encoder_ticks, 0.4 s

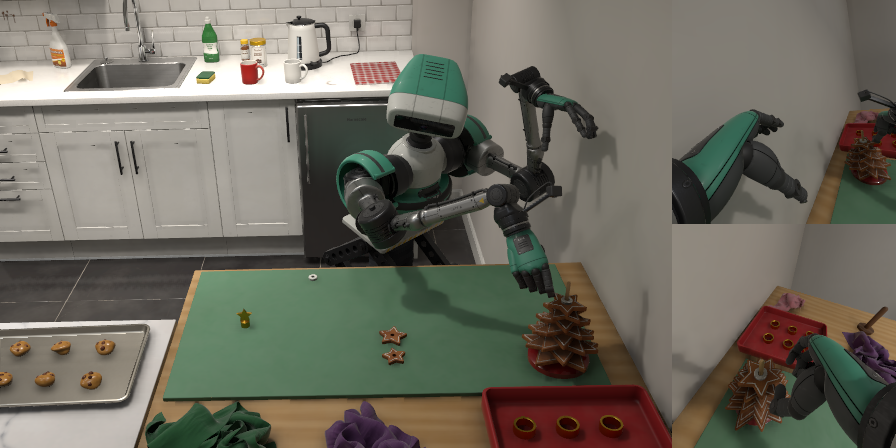R joints 110 39 -66 62 55 -82 71, 740 -305 200, 30 30 -91, 71 -71 1, 21, tips 17 22 107, 17 72 107, 7 44 73, -10 40 63, -22 40 57. L joints 94 -8 -16 102 10 -108 37, 547 5 391, 51 -38 -77, -85 -6 -53, 96, tips 15 12 123, 21 -106 124, 4 -106 125, -12 -107 122, -28 -104 102. Torso joints 167. Base. Camera 1427 -1484 1093, -66 57 -49, 66 75 -3
3302,2487,1302,2750,2678,1120,2852,21,17,22,107,17,72,107,7,44,73,-10,40,63,-22,40,57,3122,1952,1865,3204,2160,820,2475,96,15,12,123,21,-106,124,4,-106,125,-12,-107,122,-28,-104,102,167,0,0,2048

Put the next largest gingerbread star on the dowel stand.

3282,2738,1336,3028,2777,1061,2855,31,16,15,108,16,79,108,7,43,74,-10,40,66,-22,40,58,3124,1952,1866,3203,2161,820,2474,96,15,12,123,21,-106,124,4,-106,125,-13,-107,122,-28,-104,102,167,0,0,2048
